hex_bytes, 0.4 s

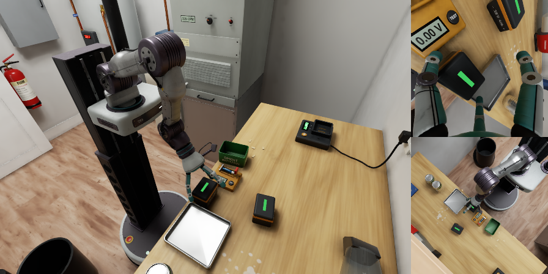R -12 556 425, 49 77 -42, -17 -39 -91, 119, tips 0 -69 123, 59 34 123, -59 34 123. Camera 630, -2 63 78, 100 4 0

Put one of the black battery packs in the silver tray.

7E17EB863800800800000800800800800800800800800800
